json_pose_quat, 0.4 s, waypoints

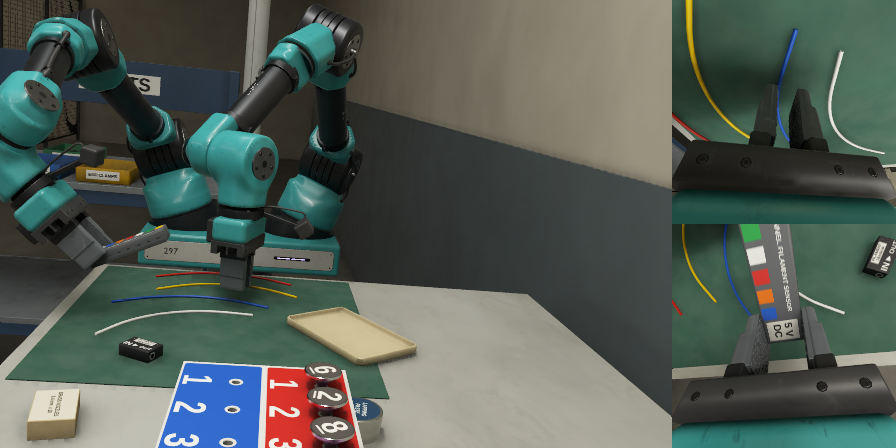R 764 -197 93, -1 72 -69, 100 0 -1, 34. L 686 0 38, 0 0 -100, 94 -34 0, 16. Camera 1673 12 347, -97 13 -20, 11 99 10
{"right": {"position": [0.764, -0.197, 0.093], "rotation": [0.282, -0.652, -0.649, -0.274], "gripper": 0.034}, "left": {"position": [0.686, 0.000, 0.038], "rotation": [0.001, 0.818, 0.575, 0.001], "gripper": 0.016}}

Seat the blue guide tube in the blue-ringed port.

{"right": {"position": [0.765, -0.196, 0.093], "rotation": [0.281, -0.652, -0.648, -0.274], "gripper": 0.000}, "left": {"position": [0.683, 0.006, 0.016], "rotation": [0.001, 0.820, 0.572, 0.001]}}
